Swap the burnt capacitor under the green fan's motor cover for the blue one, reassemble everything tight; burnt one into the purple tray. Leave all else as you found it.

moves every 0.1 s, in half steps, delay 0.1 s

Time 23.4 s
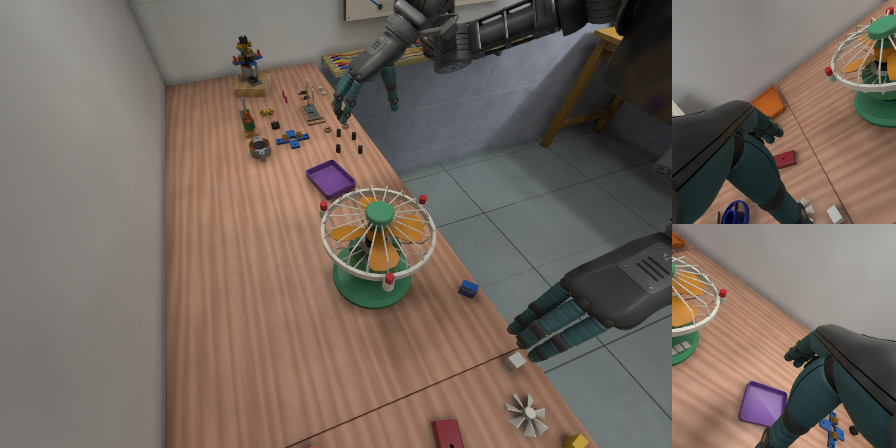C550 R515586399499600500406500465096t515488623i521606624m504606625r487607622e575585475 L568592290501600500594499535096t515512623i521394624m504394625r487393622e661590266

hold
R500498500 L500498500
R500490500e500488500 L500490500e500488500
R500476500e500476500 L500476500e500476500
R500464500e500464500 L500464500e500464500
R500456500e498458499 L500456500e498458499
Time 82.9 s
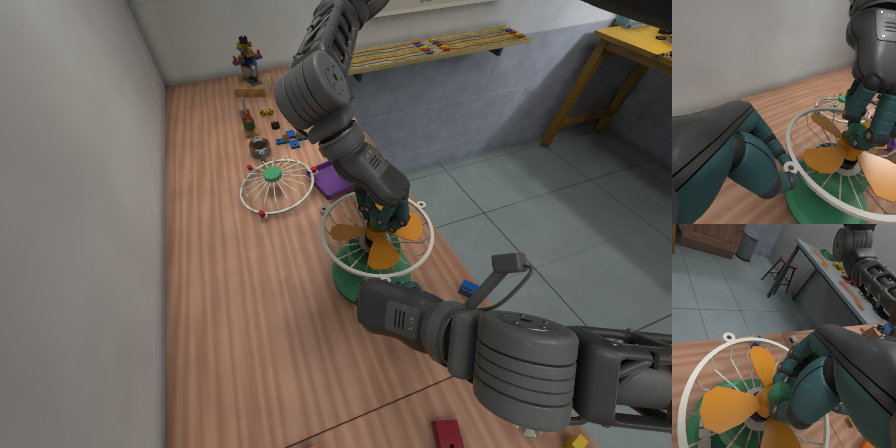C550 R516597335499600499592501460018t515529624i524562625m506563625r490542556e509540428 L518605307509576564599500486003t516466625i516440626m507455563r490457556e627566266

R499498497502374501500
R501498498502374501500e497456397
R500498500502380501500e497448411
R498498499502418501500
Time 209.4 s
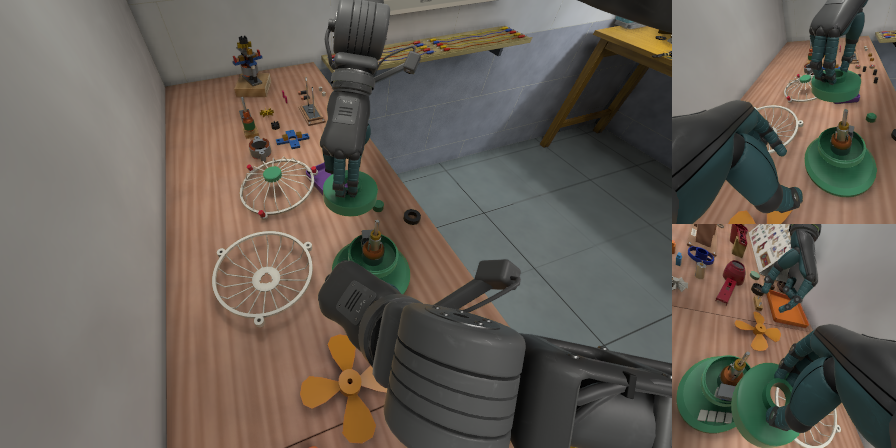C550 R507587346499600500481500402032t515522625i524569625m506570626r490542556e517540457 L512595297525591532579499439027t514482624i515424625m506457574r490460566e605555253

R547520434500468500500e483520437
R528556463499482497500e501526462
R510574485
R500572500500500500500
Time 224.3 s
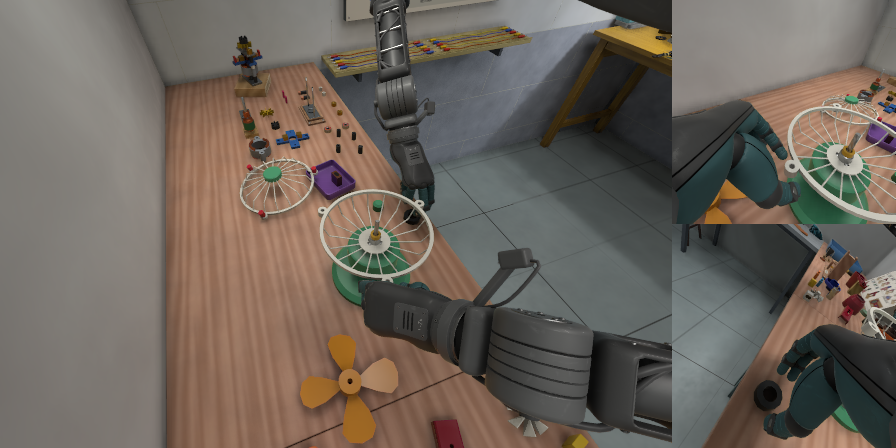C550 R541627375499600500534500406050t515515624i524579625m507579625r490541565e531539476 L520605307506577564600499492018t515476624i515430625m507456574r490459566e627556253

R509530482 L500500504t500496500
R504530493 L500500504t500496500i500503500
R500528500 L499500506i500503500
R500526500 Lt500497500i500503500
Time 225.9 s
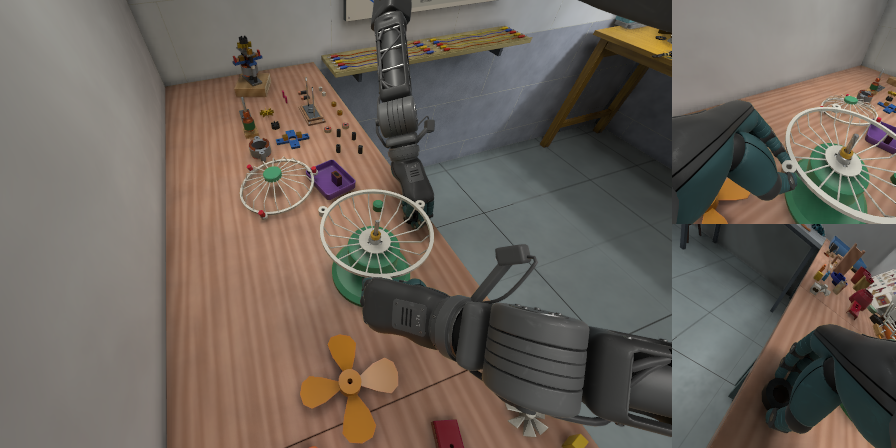C550 R542636372499600500534500406035t515521625i524570626m506571625r490541565e532544472 L519605308506577564600499492002t515465624i516439625m507456570r490459562e627556253

Rt501511498i499497499m500497499r500500499 Lm500500497r500500497
Rt502519496i499495498m500495498r500500497 Lt501494498m500500497r500499497
R500498500t502518496i499492498m500493498 Lm500500497
R500488500t501517496i499490498m500492497r500500497
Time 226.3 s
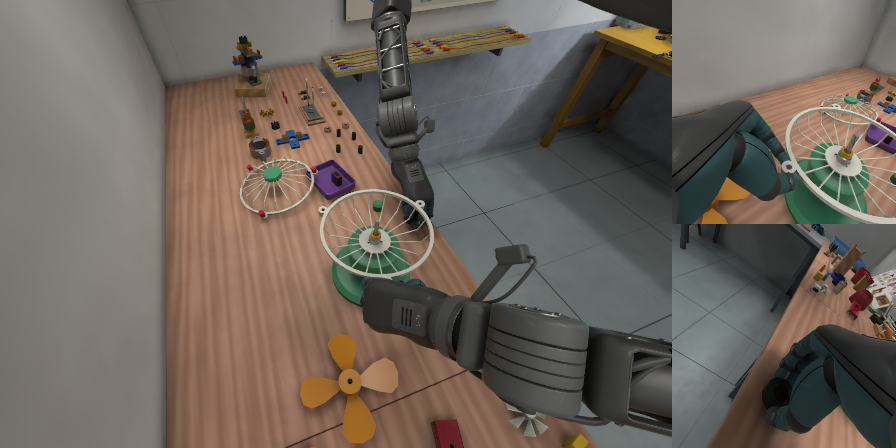C550 R542636372499600500534500406033t515523624i524571625m506571625r490541564e532544472 L519605308506577564600499492003t515466624i516439625m507456567r490459559e627556253

R498474499m500491497r500500497 Lt501493498m500499498r500499498
R496458498500498500500
R496442495500492500500m500492498r500500497
R492418489500482500500
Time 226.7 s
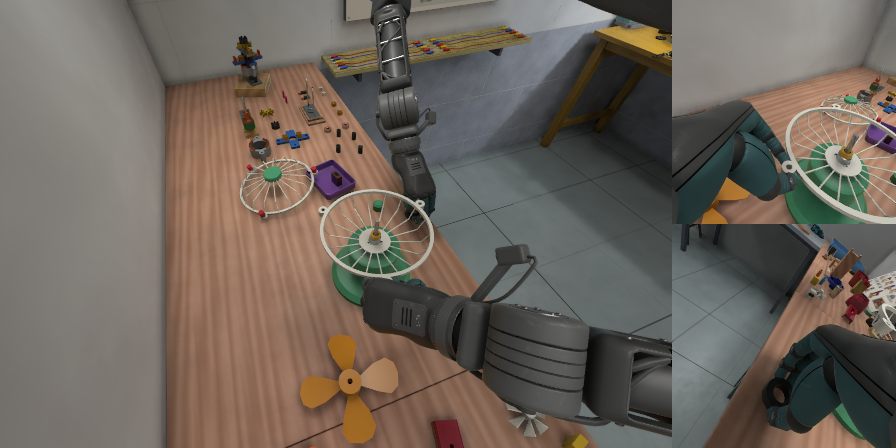C550 R542630372499600500535500406032t515523624i524570625m506571625r490541560e531542473 L519605308506577564600499492004t515466624i516439625m507455564r490458557e627556253

R489396483500472500500r500501497
R484384478500466500500
R482384475501460498500
R475402465501446498500r500501498
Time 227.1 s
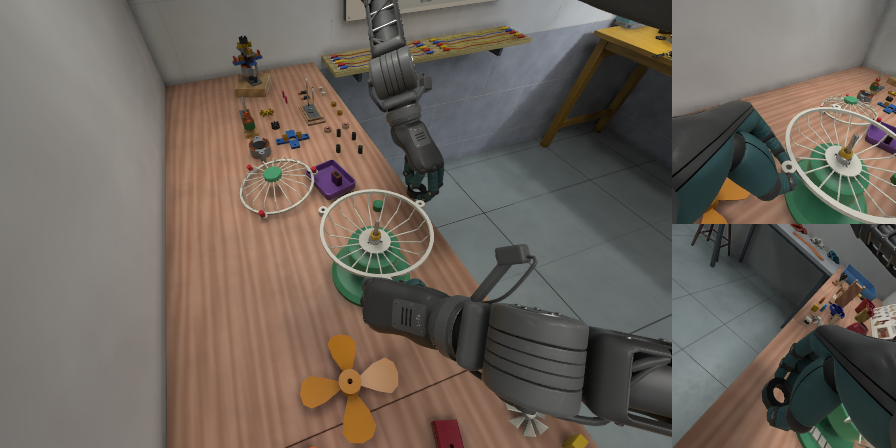C550 R539606367499600500557501418032t515523624i524570625m506571625r490542557e523534472 L519605308506577564600499492004t515466624i516439625m507455564r490458556e627556253

R468424457501432498500
R465448450500424500500
R465468450500422500500
R465482450500422500500e449502381
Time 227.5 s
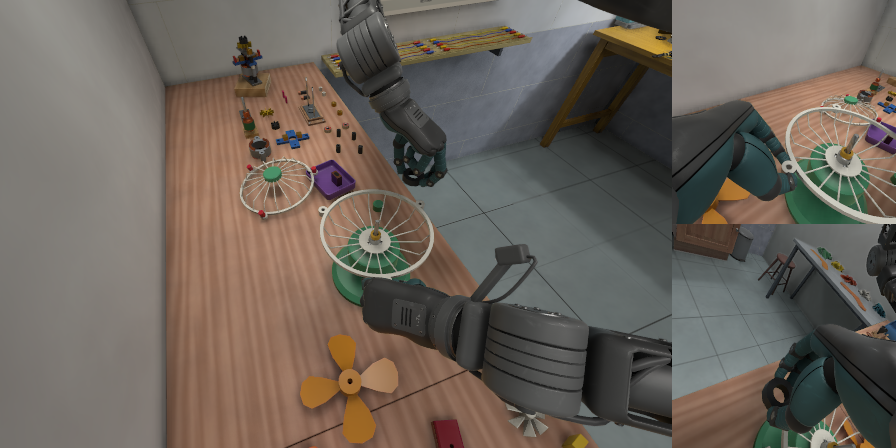C550 R533594359499600500586501450032t515523624i524570625m506571625r490542556e514534459 L519605308506577564600499492004t515466624i516439625m507455564r490458556e627556253

R465488450500422500500e456496380
R464490452500422500500e466492379
R464492452500422500500e475488379
R464492452502422501500
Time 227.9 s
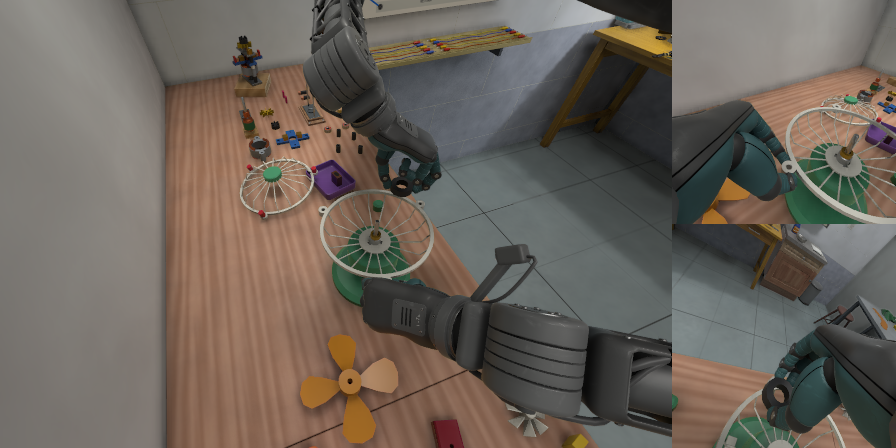C550 R526592349500600499600500503032t515523624i524570625m506571625r490542556e505534435 L519605308506577564600499492004t515466624i516439625m507455564r490458556e627556253

R465494450502422501500
R465498450499422502500
R468502454499424502500e500456396
R474520464500440500500e503460416
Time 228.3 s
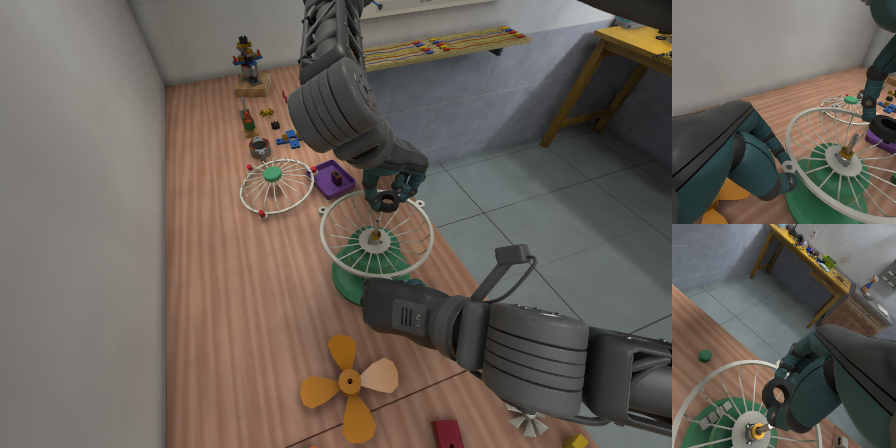C550 R519591339500600499583500556032t515523624i524570625m506571625r490542556e504530411 L519605308506577564600499492004t515466624i516439625m507455564r490458556e627556253

R479536476500458500500
R490552488500478500500
R497552496
R500536500
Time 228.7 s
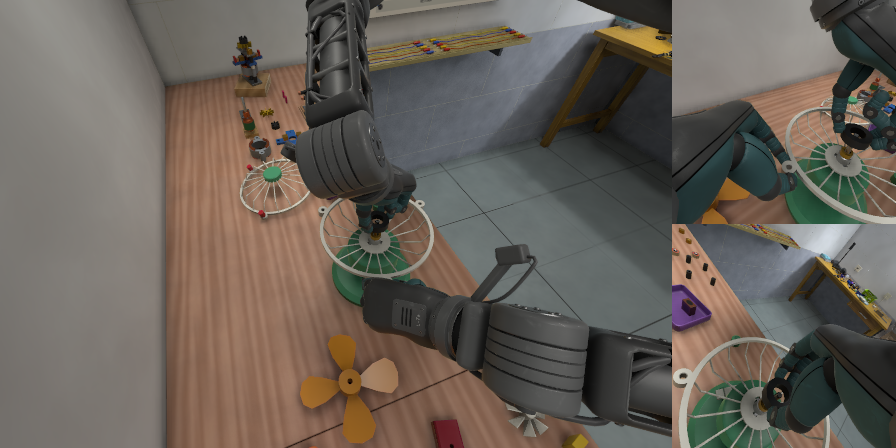C550 R516598334500600500565500576032t515523624i524570625m506571625r490542556e506526397 L519605308506577564600499492004t515466624i516439625m507455564r490458556e627556253

hold
hold
hold
R500512500
R500524500
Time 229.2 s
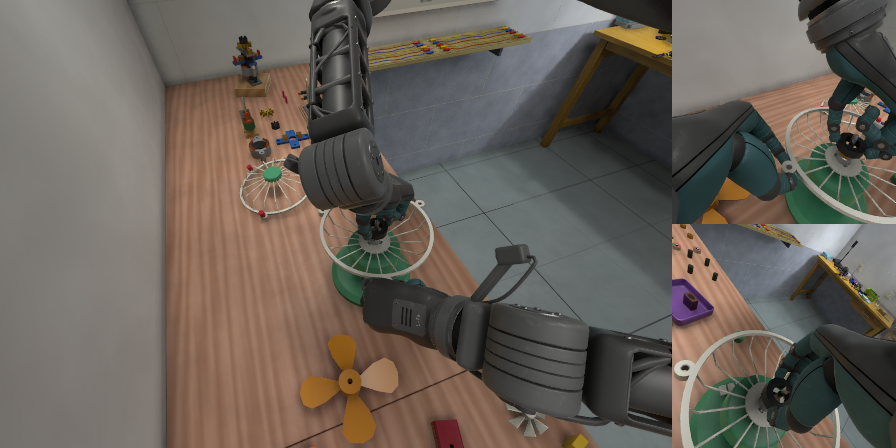C550 R516602334500600500566500576032t515523624i524570625m506571625r490542556e507529397 L519605308506577564600499492004t515466624i516439625m507455564r490458556e627556253

R500528500
R500524500
R500514500
R500506500
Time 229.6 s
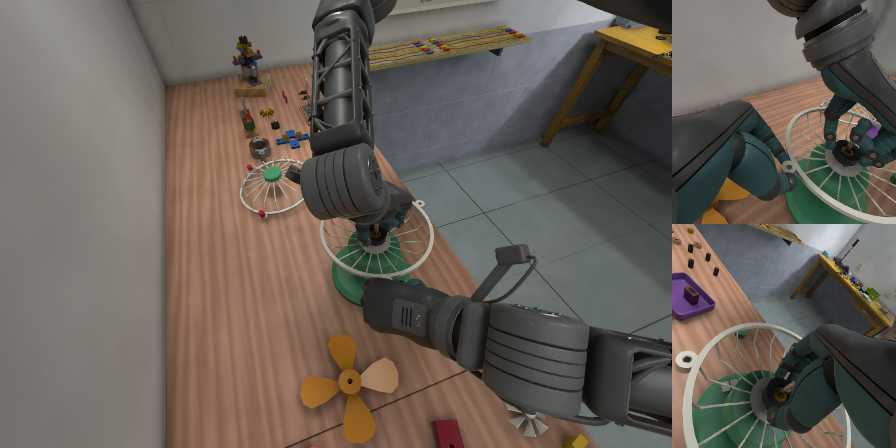C550 R516607334500600500566500575032t515523624i524570625m506571625r490542556e509531396 L519605308506577564600499492004t515466624i516439625m507455564r490458556e627556253

hold
hold
R500502500500522500500t503518496i498490498m500490497r499501500
R500502500500548500500t503519496
R500502500499580502500t503519495i498489497e489514551
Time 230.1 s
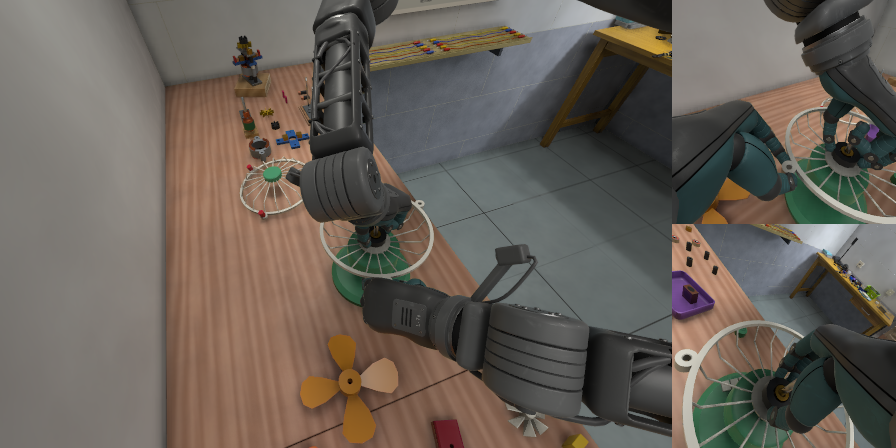C550 R516607334500600500573500569032t515523624i524570625m506571625r490543555e508532398 L519605308506577564600499492004t515466624i516439625m507455564r490458556e627556253

R500502500499602502500t502519495
R500502500498614499500
R500502500498616499500e495522605
R500502500500616500500
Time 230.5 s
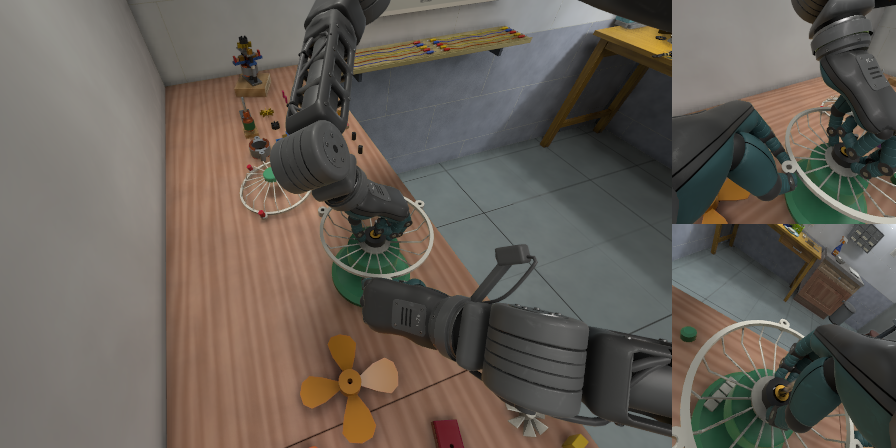C550 R516607334499600500600501505032t516523624i524570625m506570625r489543556e506536415 L519605308506577564600499492004t515466624i516439625m507455564r490458556e627556253

R500502500500616500500
R500502500498616499500
R499502502498614499500e515502598
R502502501498608499500e527514584
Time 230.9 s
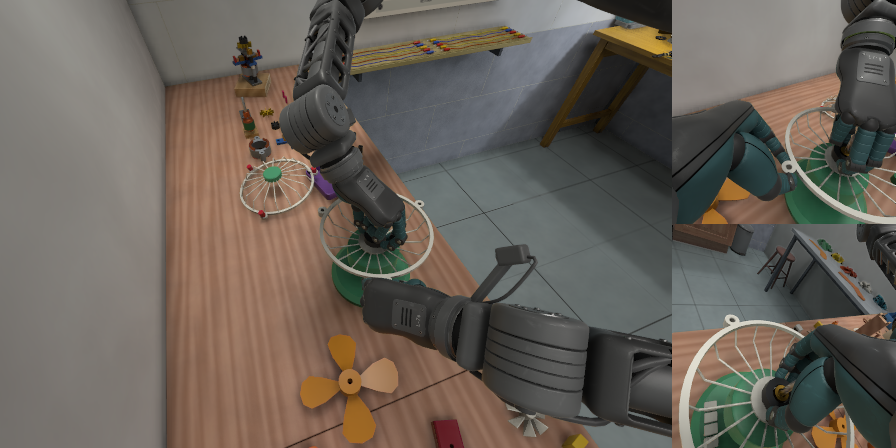C550 R515607334499600500579501439032t516523624i524570625m506570625r489543556e508538431 L519605308506577564600499492004t515466624i516439625m507455564r490458556e627556253

R503502499498602499500e554550569
R503500499497600501500e578578554
R503502499499600502500
R501502498500600500500e575568516
